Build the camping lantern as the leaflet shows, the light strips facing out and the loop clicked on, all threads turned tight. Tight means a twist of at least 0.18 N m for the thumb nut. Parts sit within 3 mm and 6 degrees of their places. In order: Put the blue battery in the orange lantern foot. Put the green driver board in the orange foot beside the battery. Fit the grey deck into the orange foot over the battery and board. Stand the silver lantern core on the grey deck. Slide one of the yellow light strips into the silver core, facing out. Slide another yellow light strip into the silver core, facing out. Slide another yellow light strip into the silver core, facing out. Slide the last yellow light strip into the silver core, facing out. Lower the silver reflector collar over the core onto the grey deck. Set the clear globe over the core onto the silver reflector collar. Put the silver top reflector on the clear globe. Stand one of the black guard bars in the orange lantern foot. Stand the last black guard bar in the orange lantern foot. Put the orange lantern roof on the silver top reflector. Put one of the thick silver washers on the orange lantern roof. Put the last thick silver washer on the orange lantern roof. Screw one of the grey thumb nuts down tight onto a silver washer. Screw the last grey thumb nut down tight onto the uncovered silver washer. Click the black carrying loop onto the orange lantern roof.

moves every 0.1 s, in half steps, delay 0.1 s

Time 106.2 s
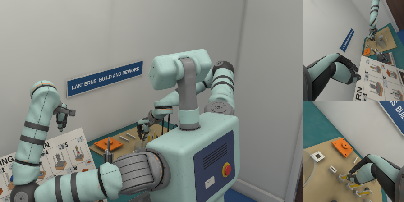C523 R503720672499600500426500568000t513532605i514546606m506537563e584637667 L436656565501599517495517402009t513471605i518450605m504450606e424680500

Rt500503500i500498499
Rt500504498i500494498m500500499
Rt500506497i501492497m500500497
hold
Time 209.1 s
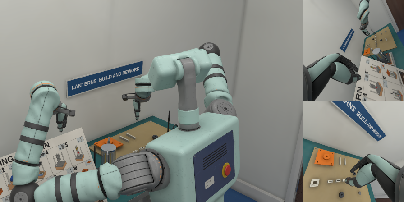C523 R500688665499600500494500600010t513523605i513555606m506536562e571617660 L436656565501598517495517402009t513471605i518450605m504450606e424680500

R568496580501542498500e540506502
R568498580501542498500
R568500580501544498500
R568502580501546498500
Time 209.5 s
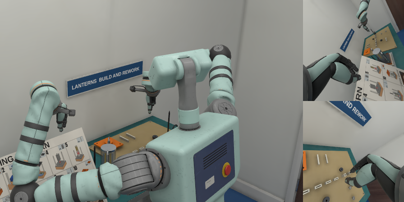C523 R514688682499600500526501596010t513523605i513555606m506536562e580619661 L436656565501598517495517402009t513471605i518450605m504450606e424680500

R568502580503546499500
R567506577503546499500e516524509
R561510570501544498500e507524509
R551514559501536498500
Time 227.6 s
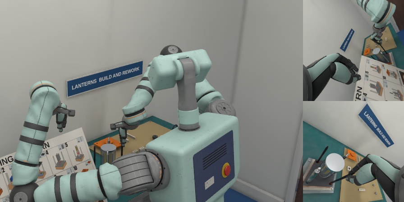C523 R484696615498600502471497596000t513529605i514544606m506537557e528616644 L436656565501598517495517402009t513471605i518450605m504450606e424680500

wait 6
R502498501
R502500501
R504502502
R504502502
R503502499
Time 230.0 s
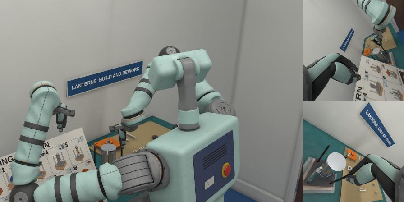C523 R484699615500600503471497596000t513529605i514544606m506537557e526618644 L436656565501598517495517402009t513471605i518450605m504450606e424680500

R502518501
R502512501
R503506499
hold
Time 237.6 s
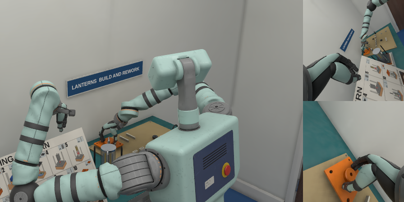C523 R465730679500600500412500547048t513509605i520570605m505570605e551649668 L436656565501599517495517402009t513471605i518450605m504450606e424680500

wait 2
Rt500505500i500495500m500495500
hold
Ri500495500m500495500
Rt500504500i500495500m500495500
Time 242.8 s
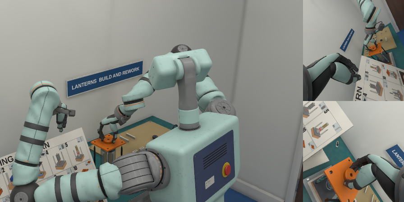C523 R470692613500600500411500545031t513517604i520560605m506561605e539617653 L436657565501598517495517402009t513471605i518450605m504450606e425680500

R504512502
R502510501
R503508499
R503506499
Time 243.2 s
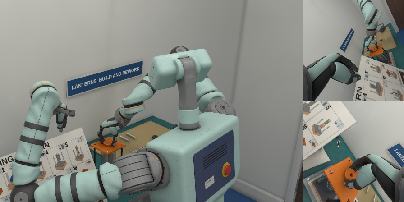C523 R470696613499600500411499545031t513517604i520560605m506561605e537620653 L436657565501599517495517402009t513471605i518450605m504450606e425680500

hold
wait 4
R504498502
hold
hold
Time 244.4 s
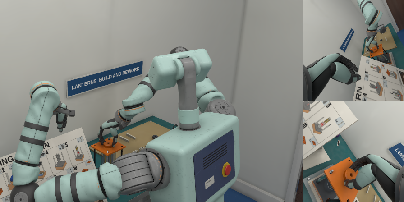C523 R470696613499600500411499545031t513517605i520560605m506561605e537620653 L436657565501598517495517402009t513471605i518450605m504450606e425680500

Rt500499500i500501500m500501500
R502494501500498500500t500499500i500502500m500502500
R502480501t500499500i500503500m500503500
R507468503500502500500t500498500i500503500m500503500
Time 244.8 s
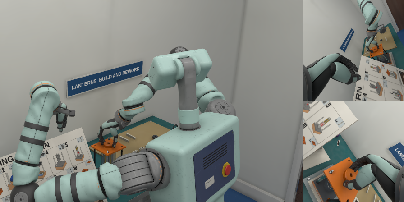C523 R470696614499600500411500545035t513514605i520561606m506563606e538619653 L436657565501599517495517402009t513471605i518450605m504450606e425680500

R523472518500516500500t500496500i500506500m500504500
R539480536500532500500t500497500i500504500
R559492556500548500500
R570502570500556500500
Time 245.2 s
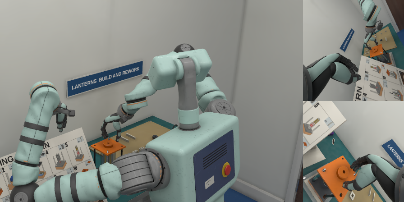C523 R476691619499600499420500559043t513511605i520567606m506567606e545616655 L436657565501598517495517402009t513471605i518450605m504450606e425680500

R577510575500556500500
R579514575501554498500
R579516575501554498500m499500500
R579518575501554498500
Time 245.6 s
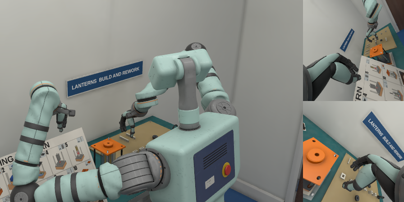C523 R492694636499600499451500587043t513511605i520567606m506567606e558617659 L436657565501598517495517402009t513471605i518450605m504450606e425680500

R577522575501552498500
R576524576501550498500
R577524575501550498500
R577526575503550499500
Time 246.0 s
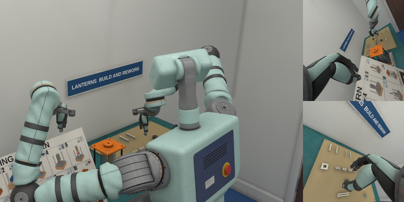C523 R507698650499600499482501598043t513511605i520567606m505567606e568620662 L436657565501598517495517402009t513471605i518450605m504450606e425680500

R575528574503550499500e548520505
R575530574501550498500
R574534571501550498500
R574538571501550498500
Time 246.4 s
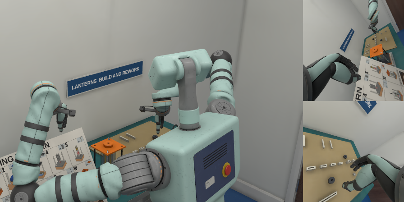C523 R525706669499600499525501597043t513511605i520567606m505567606e584627664 L436657565501599517495517402009t513471605i518450605m504450606e424680500

R572544570501552498500
R567548566501550498500
R559554556503542499500
R546558544503534499500
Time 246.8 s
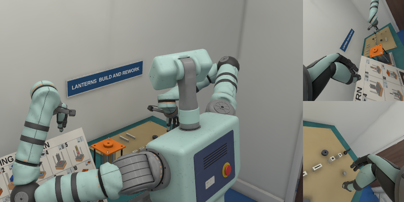C523 R539716684500600499558501581043t513511605i520567606m505567606e589633665 L436656565501599517495517402009t513471605i518450605m504450606e424680500

R526550525500518500500
R511536509
R504522500
R502512496503500499500
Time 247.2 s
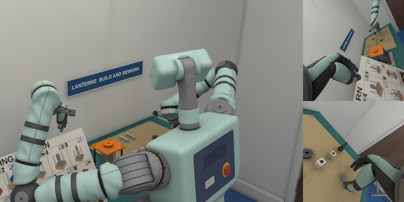C523 R544727689500600499568501574043t513511605i520567606m505567606e586637667 L436656565501599517495517402009t513471605i518450605m504450606e424680500

hold
R500498500500500500500
hold
hold
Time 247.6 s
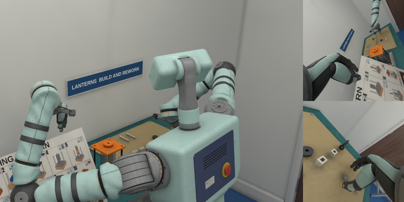C523 R544728689500600500568500574043t513511605i520567606m505567606e586637667 L436656565501599517495517402009t513471605i518450605m504450606e424680500

hold
hold
hold
R500496496
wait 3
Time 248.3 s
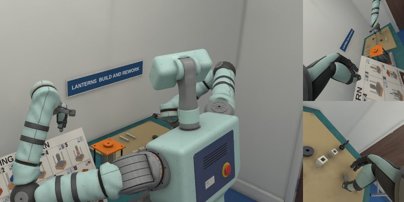C523 R544728688500600500568500574043t513511605i520567606m505567606e585637667 L436656565501599517495517402009t513471605i518450605m504450606e424680500

R500508496t500505500i500495500m500494500
R501518494
R501520494t500505500i500494500m500494500
R501514498t500505500i500496500m500496500
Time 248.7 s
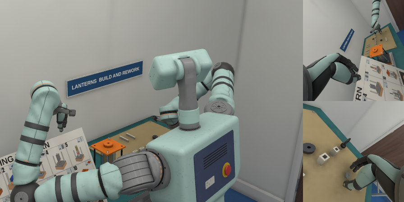C523 R544732688500600500568500574034t513515605i520562606m505561606e583639668 L436656565501599517495517402009t513471605i518450605m504450606e424680500

R501510498t500503499m500498499
R501504498t500508498i500496499m500495498
R503500499t500502500i500499500m500499500
Rm500501501
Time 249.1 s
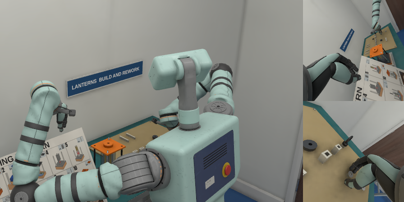C523 R544733688500600500568500574025t513521604i520558605m505558604e583639668 L436656565501599517495517402009t513471605i518450605m504450606e424680500

hold
Rt500499500
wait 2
Rt500505500i500494500m500494500
hold
Ri500494499m500494499
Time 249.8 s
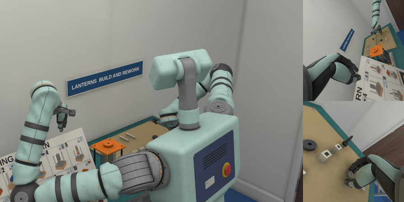C523 R544734688500600500568500574020t513523604i520555606m505555606e583639668 L436656565501599517495517402009t513471605i518450605m504450606e424680500

Rt500504500i500494499m500494499
Rt500504500i500495500m500495500
Rt500504500i500498500m500495500
Rt500502499i500500499m500500499
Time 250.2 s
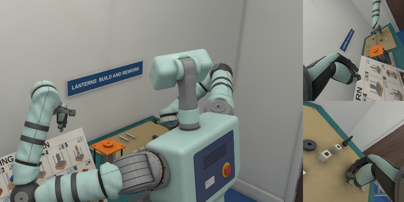C523 R544734688500600500568500574013t513526605i520551606m505551606e583639668 L436656565501599517495517402009t513471605i518450605m504450606e424680500

Rt500506498i499498499m500498498
hold
Rt500506498i499496499m500497499
hold
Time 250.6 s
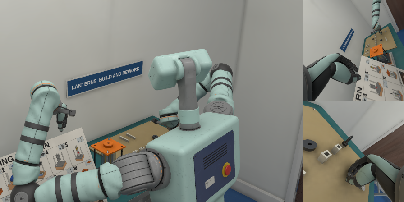C523 R544734688500600500568500574012t513527604i520551605m505551605e583639668 L436657565501599517495517402009t513471605i518450605m504450606e424680500

Rt500505499
Rm500496499
R501492498t500503500i500498500m500497499
R501486498
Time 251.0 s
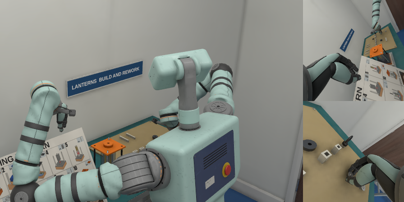C523 R544733688500600500568500574012t513526604i520551605m505551605e583639668 L436656565501599517495517402009t513471605i518450605m504450606e424680500

R498478495
R496468489500496500500t500504499
R490458478500488500500e508474492
R477446464500478500500
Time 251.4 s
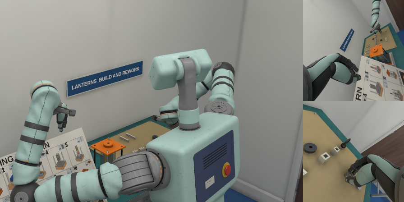C523 R543728686500600500566500575012t513526605i520550605m505551605e584638667 L436657565501599517495517402009t513471605i518450605m504450606e424680500

R462440447500472500500t500505498
R454442434500470500500t500507498i499497499m500496499
R448448429500468500500i499496499
R444452428500468500500
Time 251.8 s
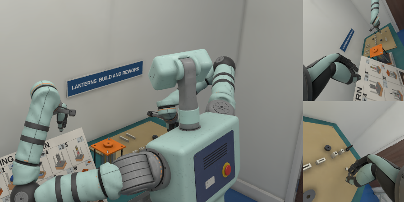C523 R533715672500600500545500589011t513527604i520550605m505551606e582630665 L436656565501599517495517402009t513471605i518450605m504450606e424680500

R445456426500470500500m500495498
R443460425500470500500i500497499
R441464424498472499500
R442466423498472499500
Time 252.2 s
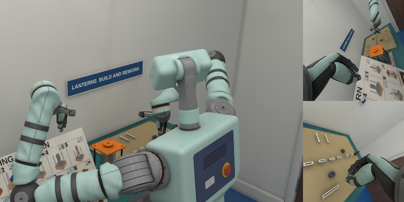C523 R520706656500600501524499597011t513526604i520549605m506550605e569624664 L436656565501599517495517402009t513471605i518450605m504450606e424680500

R439466424497470501500
R439468424497470501500
R439470424499470502500
R438472423499470502500
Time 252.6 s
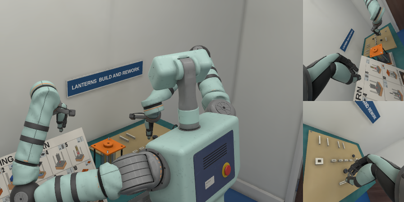C523 R507700639500600501501499600011t513526604i520549605m506550605e553618659 L436657565501599517495517402009t513471605i518450605m504450606e424680500

R437472425498470499500
R437474425498470499500
R436476422497470501500
R435476424499470502500t501507498
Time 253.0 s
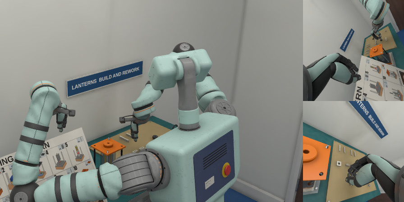C523 R492694623501600501478500598011t513526604i520549605m506550605e537615650 L436657565501599517495517402009t513471605i518450605m504450606e424680500

R436480426499468502500
R438484427497468501500
R440486433497468501500
R446492439499470502500
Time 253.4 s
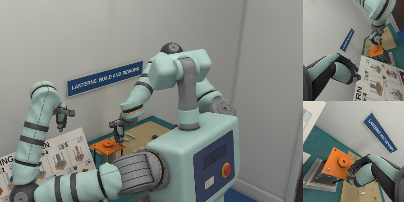C523 R478691607501600501456500590011t513526604i520549605m506550605e526613640 L436657565501599517495517402009t513471605i518450605m504450606e424680500

R459500454499478502500
R475510472
R488514488497496501500
R496510498t501506499i499498499
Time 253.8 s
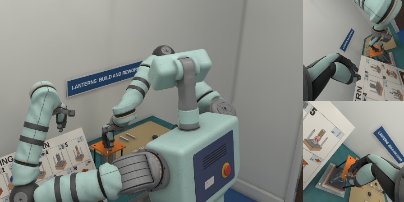C523 R471693599501600501446500584011t513526604i520549605m506550605e520615635 L436657565501598517495517402009t513471605i518450605m504450606e424680500

R502504501499500502500t501505499i499499499m499496498
hold
Rm500497499
R502498501i500498500
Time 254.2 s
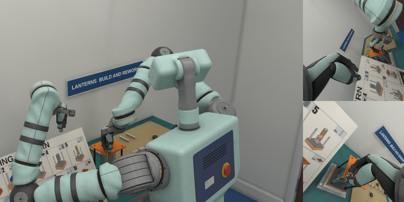C523 R471694599500600500446500584012t514526605i520550605m505550605e520616635 L436657565501598517495517402009t513471605i518450605m504450606e424680500

hold
hold
hold
hold
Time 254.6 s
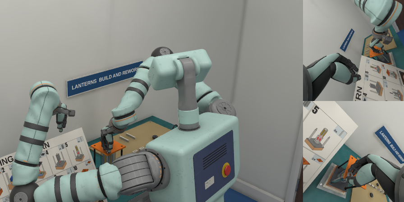C523 R471694600500600500446500584012t514526605i520550605m506550605e520616635 L436657565501598517495517402009t513471605i518450605m504450606e424680500

hold
hold
R506498502
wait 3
R502498501501500503500t499505499
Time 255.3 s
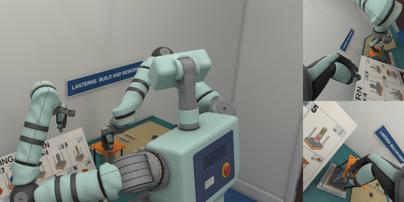C523 R472694600500600500446500584012t514526605i520550605m506550605e520616635 L436657565501598517495517402009t513471605i518450605m504450606e424680500

R503500503502500505500
R503500503501500507500
hold
hold
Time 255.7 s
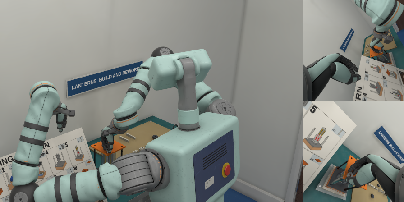C523 R471695600497600501447497584012t513526605i520550605m506550605e520616635 L436657565501598517495517402009t513471605i518450605m504450606e424680500

hold
hold
hold
hold
hold
hold
R502498501
hold
R502498501
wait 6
R503498499502502501500
hold
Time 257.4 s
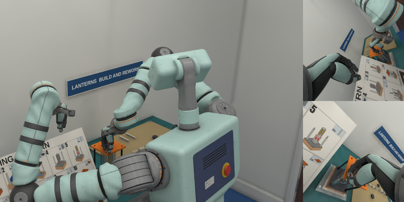C523 R471695600496600501447497585012t513526605i520550605m506550605e519616635 L436657565501598517495517402009t513471605i518450605m504450606e424680500

R502500501
R502502501
R503504499
R504502500
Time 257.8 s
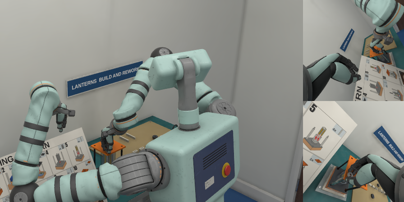C523 R471696600496600502447496585012t513526605i520550605m506550605e519616635 L436657565501598517495517402009t513471605i518450605m504450606e424680500

hold
hold
hold
R502498501t500503499i500499499m500498499
R502498501500502500500t500501500i500499500m500499500
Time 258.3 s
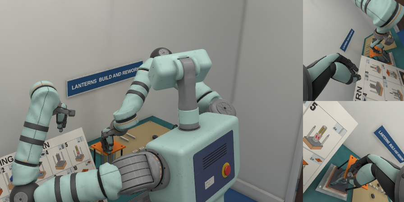C523 R471696600496600502447496585012t513526605i520550605m506550605e519616635 L436657565501598517495517402009t513471605i518450605m504450606e424680500

Rt500499500i500501500m500501500
R503494499500498500500t500498500i500502500m500502500
R504480500t500498500i500503500m500503500
R507468503500500500500t500497500i500504500m500503500
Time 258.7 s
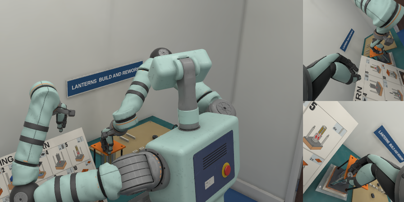C523 R471696600497600502447497585015t513524605i520551605m506552606e520616635 L436657565501598517495517402009t513471605i518450605m504450606e424680500

R521472518500510500500t500496500i500506500m500506500
R540482535500520500500t500498500
R557492551500528500500m500503500
R569500562498534499500
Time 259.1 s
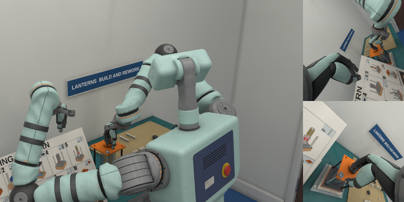C523 R477691606497600502456497590024t513521605i520557605m506558606e526612639 L436657565501598517495517402009t513471605i518450605m504450606e424680500

R575506569498536499500
R577510573501536498500
R579512574501536498500
R580514572499534497500
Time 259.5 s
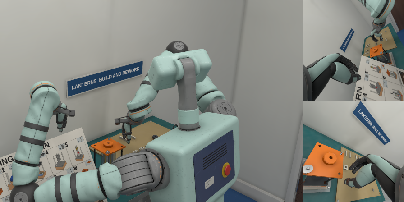C523 R491692619497600502478498598024t513521605i520557605m506558606e535612647 L436657565501598517495517402009t513471605i518450605m504450606e424680500

R580518572499534497500
R576520570501532498500
R569518562501528498500
R559516554501526498500
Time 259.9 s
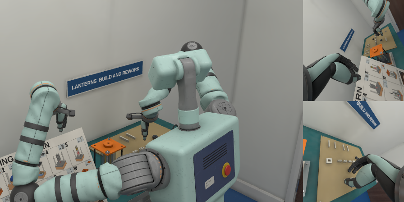C523 R507697635498600501503499600024t513521605i520557605m506558606e551615656 L436657565501598517495517402009t513471605i518450605m504450606e424680500

R557518551501524498500e534454478
R563520556501526498500e519414445
R570516561500530500500e538456473
R572520566500530500500e567518520
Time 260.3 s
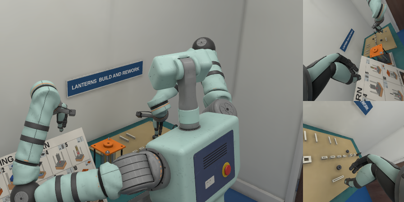C523 R522702649499600501525499597024t513521605i520557605m506558606e564607653 L436657565501598517495517402009t513471605i518450605m504450606e424680500

R574528571500530500500e588560543
R576534572500532500500e595576541
R576538570501532498500e592574529
R574540567503532499500e580568517
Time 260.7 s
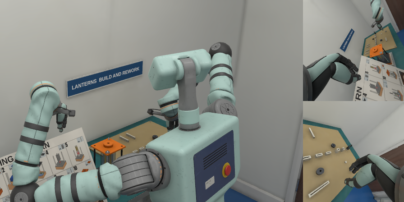C523 R538709664499600499547501588024t513521605i520557605m506558606e585621661 L436656566501599517495517402009t513471605i518450605m504450606e424680500

R569544562503532499500e568564510
R560552552501528498500e544556508
R547556542500522500500e520546509
R526548525502512501500e504532511
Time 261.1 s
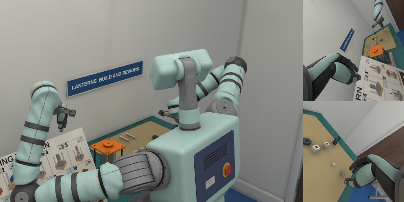C523 R551719675500600499564501577024t513521605i520557605m506558606e596631662 L437656565501598517495517402009t513471605i518450605m504450606e424680500

R511534509e487522510
R504520502e488514508
R501510498e493510506
Re492506503
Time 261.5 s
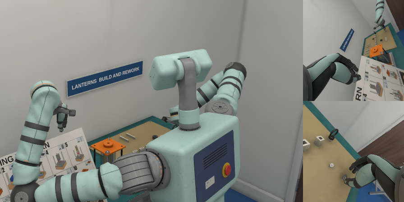C523 R555728679500600500568500573024t513521605i520557605m506558606e596637664 L436656565501599517495517402009t513471605i518450605m504450606e424680500

R501500498
hold
R501496498
hold
hold
